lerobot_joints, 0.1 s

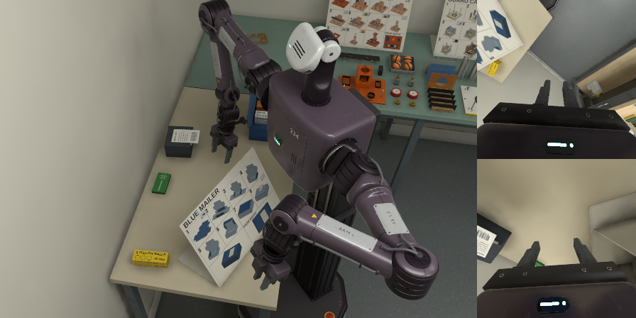R joints -8 107 -78 130 10 -21 78, 155 -386 952, 21 4 -98, -21 98 -1, 68. L joints 119 73 -112 140 -82 -3 157, 370 251 1187, 24 0 -97, 0 100 0, 24. Torso joints 925. Base. Camera 720 734 2382, -33 -56 -76, -87 50 0
{"right_j1.pos": -8.4, "right_j2.pos": 107.0, "right_j3.pos": -77.7, "right_j4.pos": 129.9, "right_j5.pos": 9.6, "right_j6.pos": -21.4, "right_j7.pos": 77.8, "right_grip.pos": 62, "left_j1.pos": 119.2, "left_j2.pos": 72.8, "left_j3.pos": -111.7, "left_j4.pos": 140.4, "left_j5.pos": -81.7, "left_j6.pos": -2.6, "left_j7.pos": 156.8, "left_grip.pos": 22, "t1.pos": 924.8, "forward.pos": 0.0, "left.pos": 0.0, "turn_left.pos": 0.0}

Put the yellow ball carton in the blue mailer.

{"right_j1.pos": -4.3, "right_j2.pos": 104.3, "right_j3.pos": -65.7, "right_j4.pos": 128.0, "right_j5.pos": -9.0, "right_j6.pos": -19.1, "right_j7.pos": 72.3, "right_grip.pos": 62, "left_j1.pos": 119.2, "left_j2.pos": 72.7, "left_j3.pos": -111.7, "left_j4.pos": 140.4, "left_j5.pos": -81.7, "left_j6.pos": -2.6, "left_j7.pos": 156.8, "left_grip.pos": 22, "t1.pos": 924.8, "forward.pos": 0.1, "left.pos": 0.0, "turn_left.pos": 0.0}
